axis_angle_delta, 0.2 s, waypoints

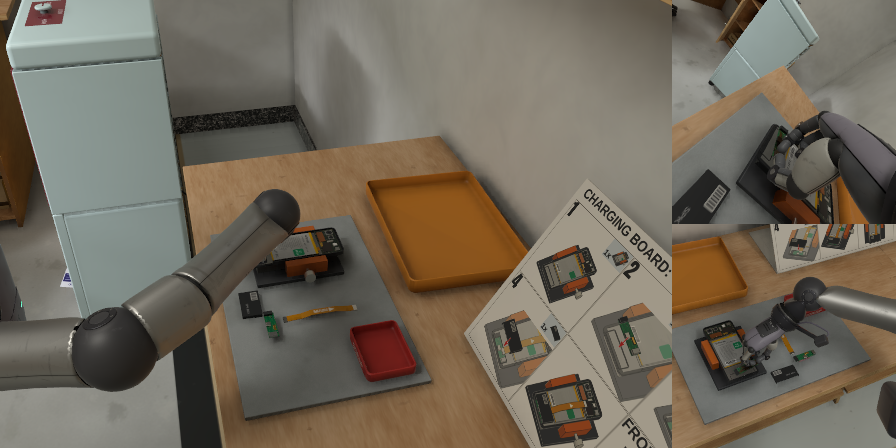R 504 17 877, 0 14 -99, 2 99 14, 0, tips 14 31 91, 16 46 93, 6 38 53, -8 36 47. Base. Camera 383 -870 1574, 22 78 -58, 96 -27 1

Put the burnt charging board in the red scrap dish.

position: 2.8 -4.5 0.8; rotation: -0.11 0.01 -0.99 6.0; thumb: 0.2 1.2 -0.7; index: 0.2 -1.2 -0.8; middle: 0.0 0.0 0.0; ring: 0.0 0.0 0.0
base: 0.0 0.0 0.0
